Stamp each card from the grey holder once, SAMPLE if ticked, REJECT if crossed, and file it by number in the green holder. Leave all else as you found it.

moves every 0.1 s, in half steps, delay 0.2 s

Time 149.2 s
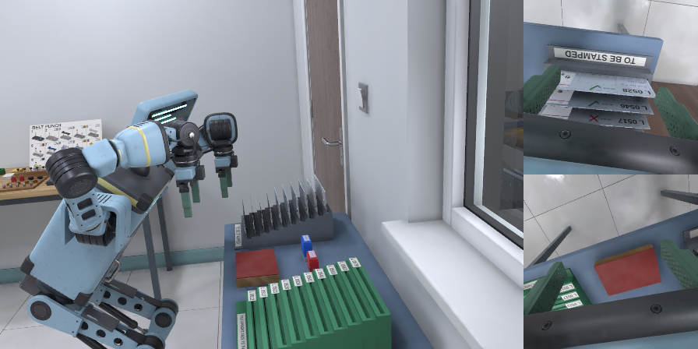C516 R441616582499600500507500600110e380571537 L460629659501600501506499600110e446591733

hold
R500498500 L500498500
R500490500e497488502 L500490500e503504498
R498480501e493476504 L498480501e507502496
R498472501e493468504 L498474501e504494495
R497468499e493460504 L498466501e501486495
R500460500e492454507 L500458500e499476494
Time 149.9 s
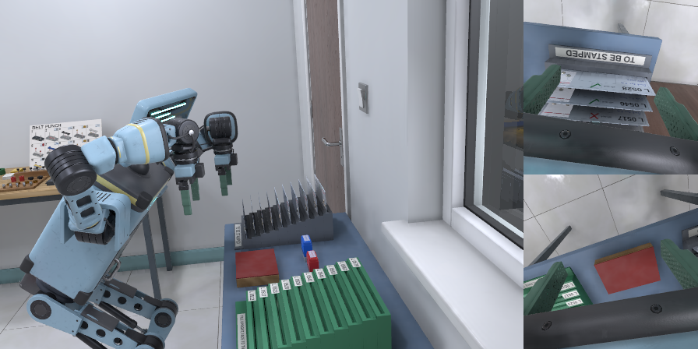C516 R441612582500600501507500600110e379566538 L459625659501600501507499600110e447591733

R500452500e493452509 L500452500e498472492
R500448500e493452509 L500450500e498470492
R500452500499500498500e494454506 L500454500e496468493
R500460500e494456506 L500460500e495468496
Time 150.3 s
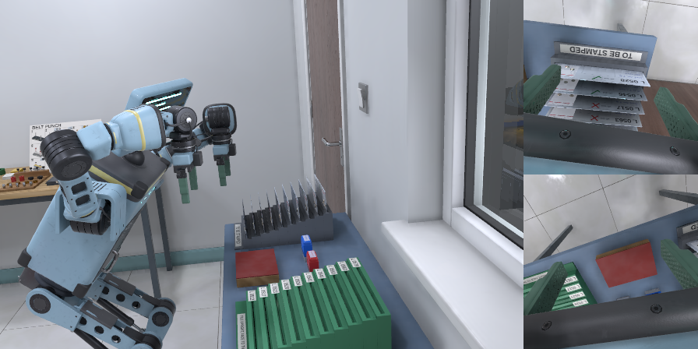C516 R441602582500600501507499600110e377556540 L459615659501600501507499600110e447585731

R500460500e496458505 L500460500499500498500e495468496
R500460500e496460505 L500460500e495468496
R500462500e496460505 L500462500e497468495
R500460500e496460505 L500460500e497468495
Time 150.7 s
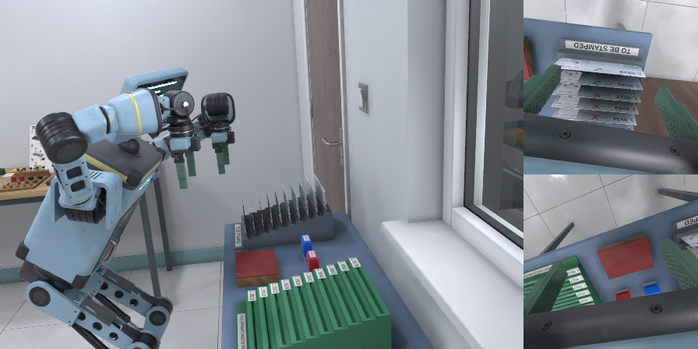C516 R441593582500600500507500600110e376546541 L459606659501600500507500600110e446577730

R500462500e498462504 L500462500e497468495
R500462500e498462504 L500462500e495466496
R502462499e498460504 L500464500e495466496
R500462500e498460504 L500462500e495466496
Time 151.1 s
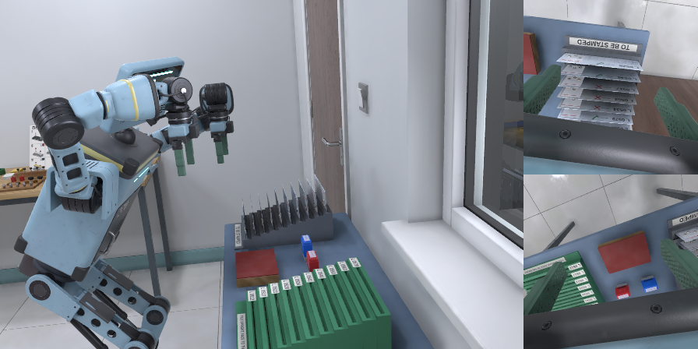C516 R441584582500600500507500600110e376538542 L459597659501600500507500600110e445570730

R500460500e496458505 L500458500e495464496
R500460500e496458505 L500460500e495464496
R500460500e497458502 L500462500502500499500e495464496
R500456500e496456505 L500456500e494460494
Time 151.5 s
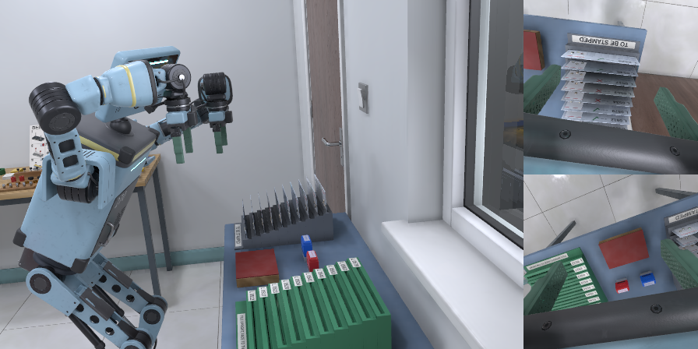C516 R441575582500600500507500600110e375528543 L459588659501600500506500600110e444562729

R500456500e494456506 L500454500e493458497
R498458501e495458503 L500458500e493462500
R501458502e495456503 L500460500e493462500
R501460502e493454504 L500458500e491460501
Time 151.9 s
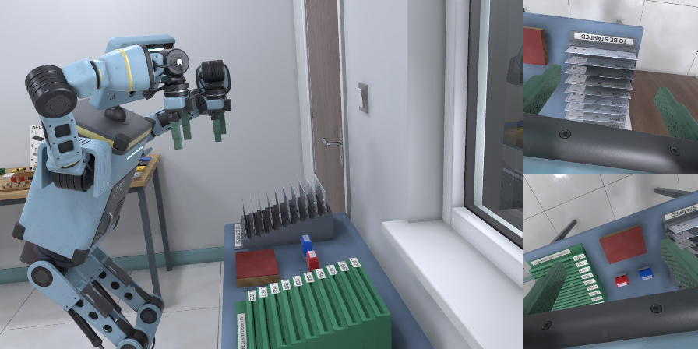C516 R441566582500600500507500600110e374519544 L459579659502600501507499600110e442554728

R500458500501500497500e491454505 L500458500e490458499
R500460500e491454505 L500460500499500498500e490460499
R499460498500500500500e494454506 L498460501e488460500
R500460500e497454507 L500462500e487460498
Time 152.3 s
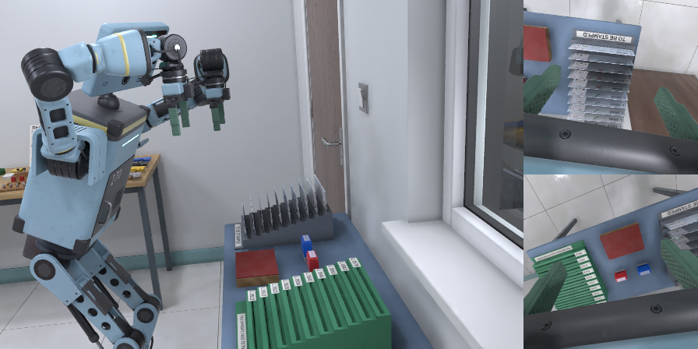C516 R441556582501600500507499600110e373508546 L459569659502600501507499600110e440545727

R500462500e495454508 L500462500e484458496
R500466500e495454508 L500466500501500502500e484462496
R500472500e498456508 L500474500e482466497
R503482501501500502500e500462507 L503482501e482472497
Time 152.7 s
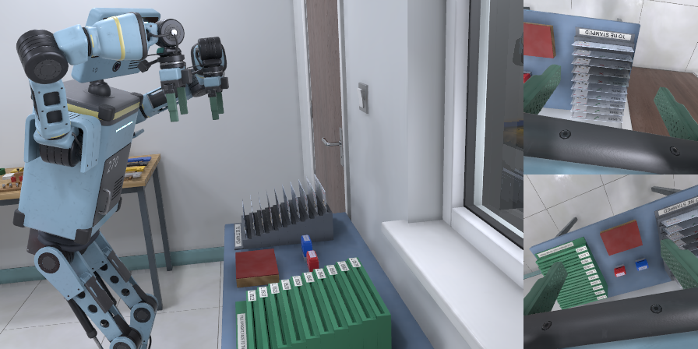C516 R441548582501600500507500600110e372498547 L459561659502600500507499600110e437536727

R504494500e506478506 L504494500499500503500e489488497
R504502500e507496503 L504504500e498502497
Re504504500
R500496500500500500500
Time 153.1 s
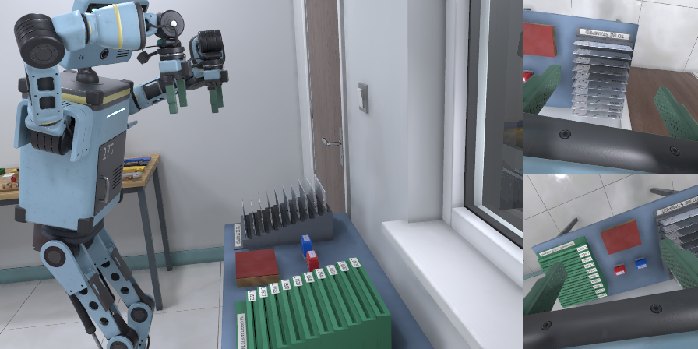C516 R441545582500600501507499600110e373493548 L459558659500600500507500600110e435533726

hold
hold
hold
B501498500
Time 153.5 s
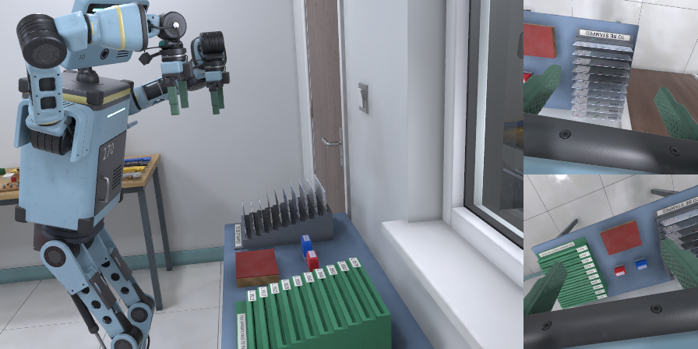C516 R441545582499600501507499600110e373493548 L459558659500600500507500600110e435533726

B503496501
B506492502
R501498497 B509488502
B511485502
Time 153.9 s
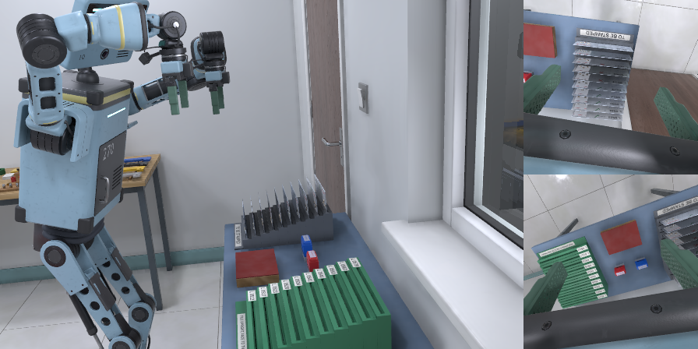C516 R442545581499600501507499600110e374493547 L460558658501600500506500600110e436533725

B514482503
B516479504
B518477505
B520474505
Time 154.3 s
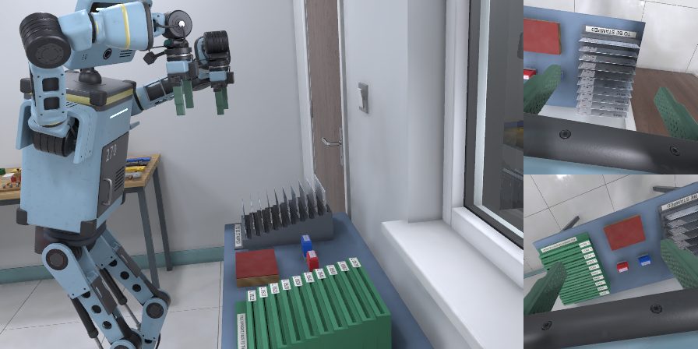C516 R448545574499600501506499600110e381493539 L465558652501600500505500600110e440533718

B521472505
B523469505
B525467506
B526465506
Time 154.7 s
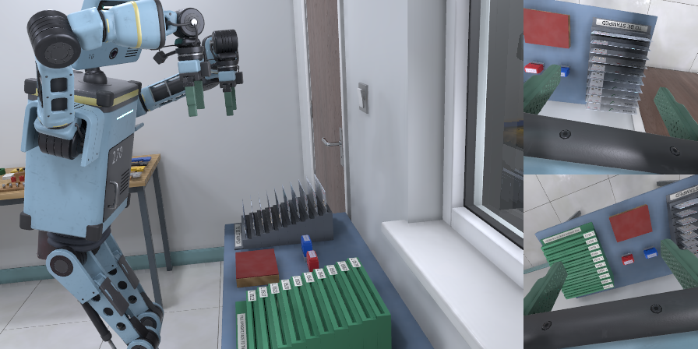C516 R458545564499600501504499600110e391493527 L474558641501600500504500600110e448533706

B527464507
B528464507
B529463507
B529462507
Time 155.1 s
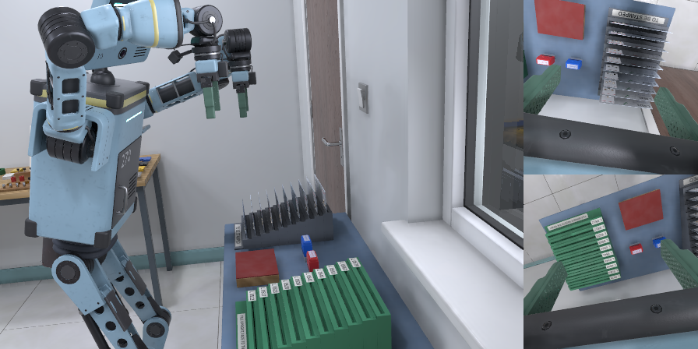C516 R470545549499600501502499600110e405493511 L485558628501600500502500600110e458533692

B529462507
B529462507
B529462507
B528463507
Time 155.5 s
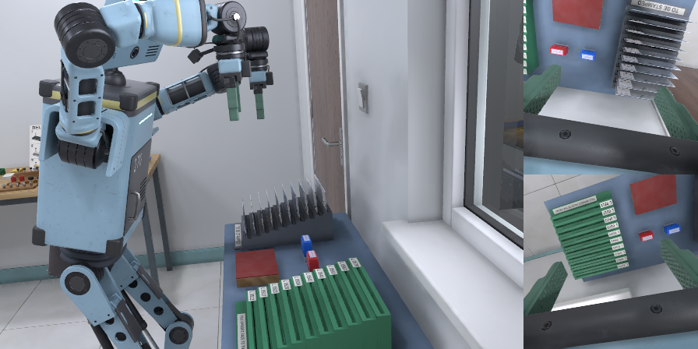C516 R485545535499600501500499600110e420493495 L498558613501600500500500600110e470533677

B527464506
B526466506
B525467506
B524469506
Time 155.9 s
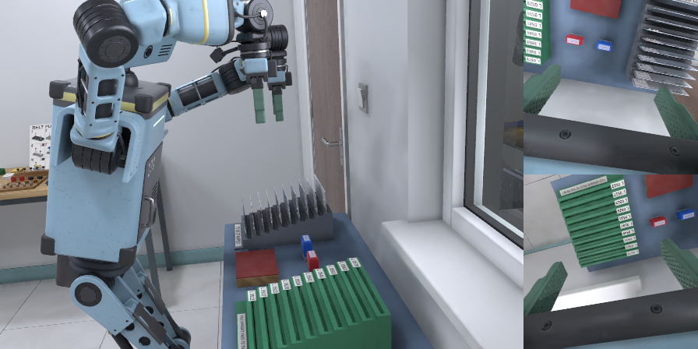C516 R499545521499600501498499600110e435493480 L510558599501600500498500600110e481533663

B522471505
B520473505
B518476504
B516479504
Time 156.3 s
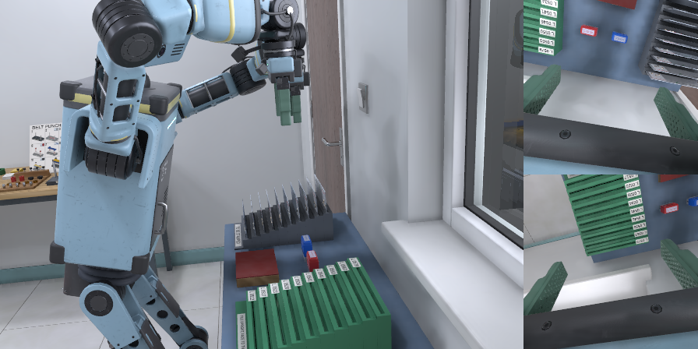C516 R511545509499600501496499600110e447493468 L521558588500600500496500600110e490533651

B514482504
B511485503
B509488502
B507491501
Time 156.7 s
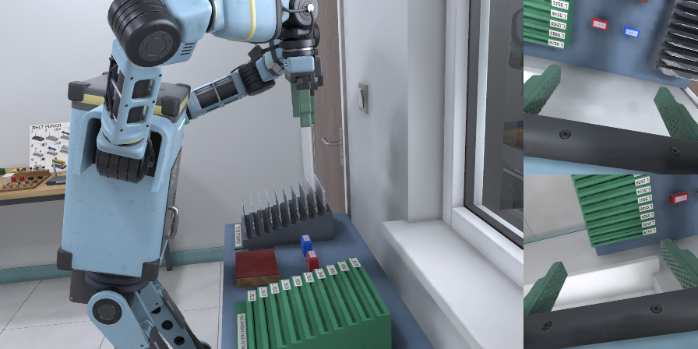C516 R519545502499600501495499600110e455493460 L528558581500600501495499600110e495533644

B504494501
hold
hold
hold
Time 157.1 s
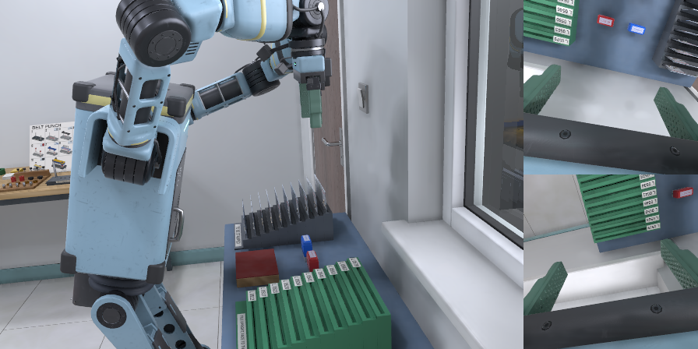C516 R522545499499600501495499600110e457493458 L531558578500600501494499600110e497533642

hold
L501504502498498501500
L501512506494496506500
L500518512489492509500
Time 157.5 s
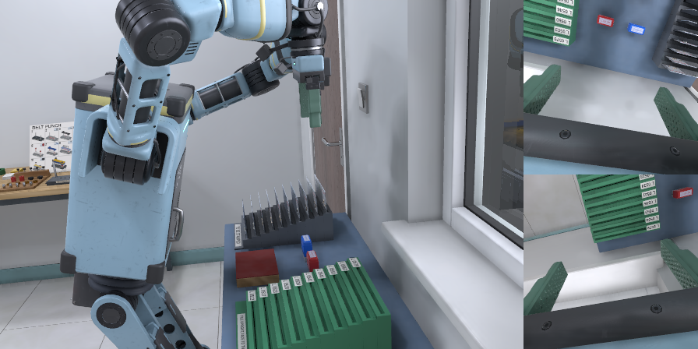C516 R521545499499600501495499600110e457493458 L530558578501600500494500600110e497533642

L497524518487488510500e504540530
L495528524484484512500e504552537
L497536530480482517500e500560547
L495538535478478518500e494564552
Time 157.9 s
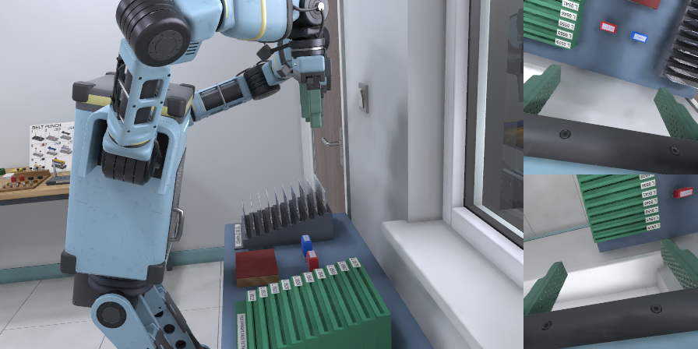C516 R522545499499600501495499600110e457494458 L530563581494599492487507599110e498541649

L491544540479474520500e487570557
L490546546478470522500e479576562
L487548552478468525500e471578564
L485550558478466525500e463580566
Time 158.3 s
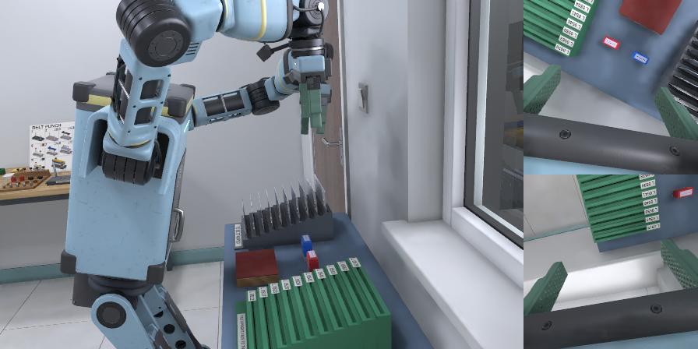C516 R522545499499600501495499600110e457493458 L528571589484595473467520592110e495556661

L481550562482462525500e453578565
L478548564485462525500e445572563
L473546568487462524500e437564563
L469546565489462525500e433556559
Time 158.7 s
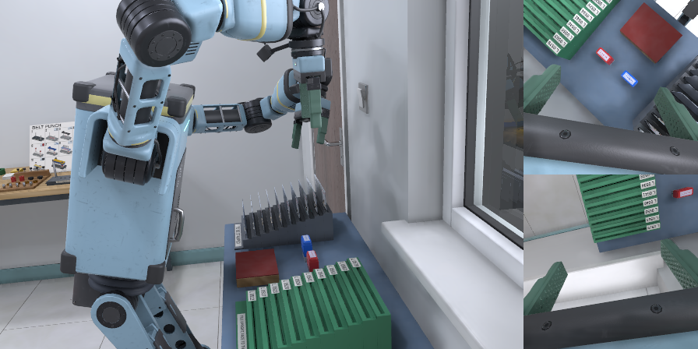C516 R522545499499600501495499600110e457493458 L525582602477585453439525575110e485573676

L468542563494464525500e431546555
L467536562494466522500e432536550
L466532555496468521500e433528544
L467526550500472519500e439518539
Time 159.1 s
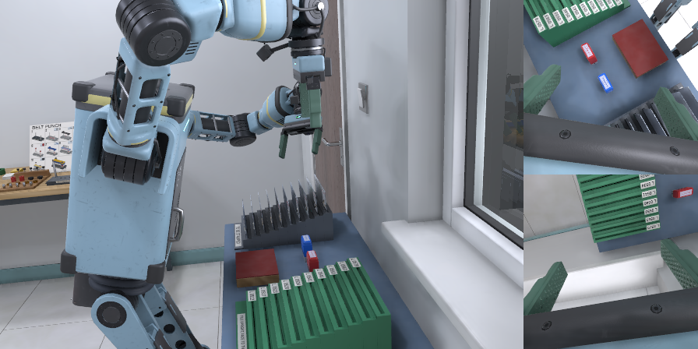C516 R522545499499600501495499600110e457493458 L518592616477577440417516553110e470584688

L470524543503474517500e445512533
L472520535502478515500e453508526
L476514530502482511500e459504522
L479510524501488509500e468500517
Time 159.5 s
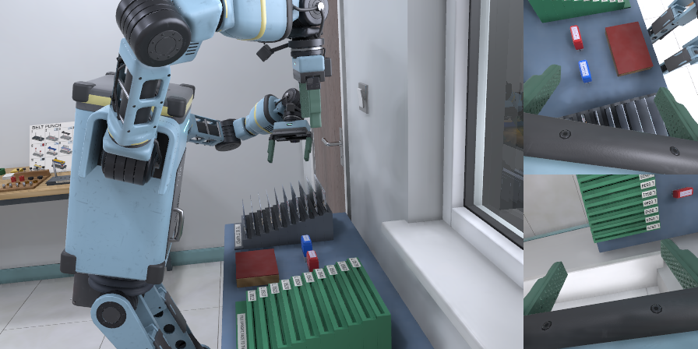C516 R522545499499600501495499600110e457493458 L511598627480574435406504533110e457587696

L486508515502492508500e478498511
L493502509e489498504
L498502504501498502500
hold
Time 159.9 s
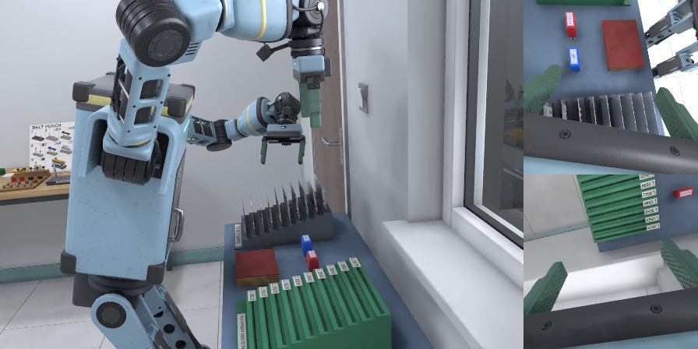C516 R521545499499600501495499600110e457493458 L507599632482573435403498525110e452587699

L500500500
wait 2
R501502497
R499506491502498499500
R498512480504496500500
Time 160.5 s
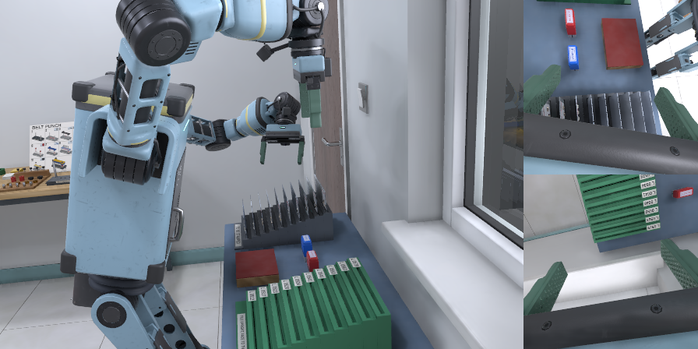C516 R522545499499600501495499600110e457493458 L507600632482573435403498524110e451587699

R499518470506494499500
R496524463506490499500e484522465
R492532456509488499500e480528458
R491540454512486497500e477538451
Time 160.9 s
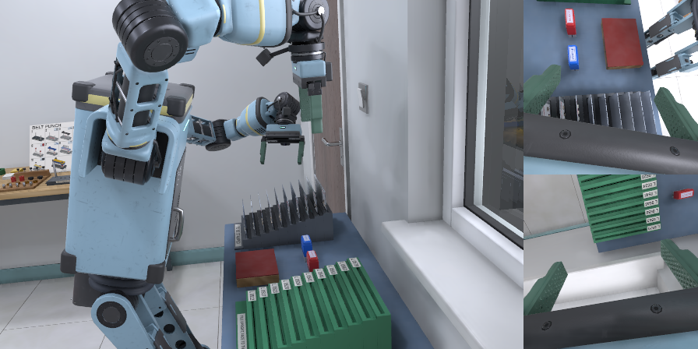C516 R521548494500600504491496599110e455497451 L507600632482573435403498524110e451587699

R488550453514482496500e476546444
R485560455514478496500e475554443
R482564462516476495500e472562442
R480574470519474496500e473572444
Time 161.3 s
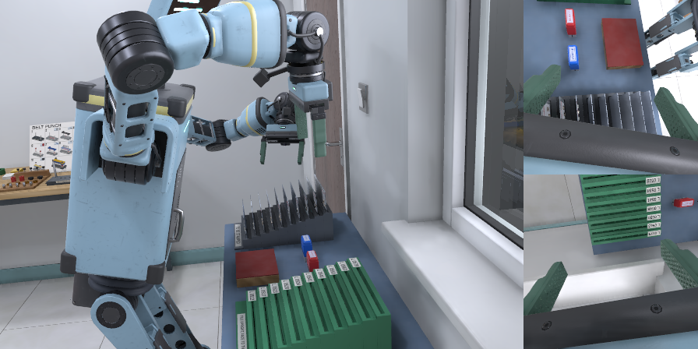C516 R519558484501599514478487597110e450507439 L507600632482573435403498524110e451587699

R477576481521472492500e473580446
R475578494523470491500e473584451
R475578508523468488500e477588458
R473576521522468487500e482590466
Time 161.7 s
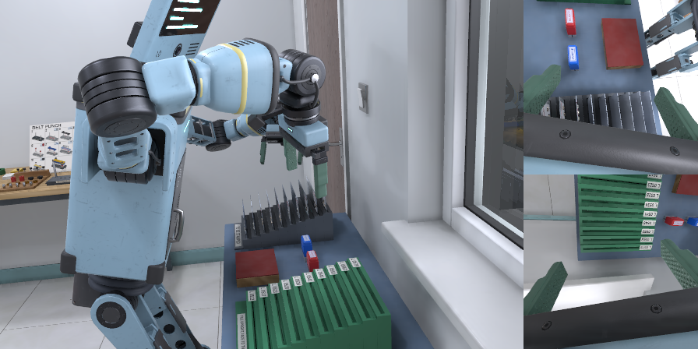C516 R514575479502596529458474587110e444525427 L507600632482573435403498524110e451587699

R473570533522466487500e483594471
R473562541523468484500e486592480
R475554548523470484500
R475544552523470484500
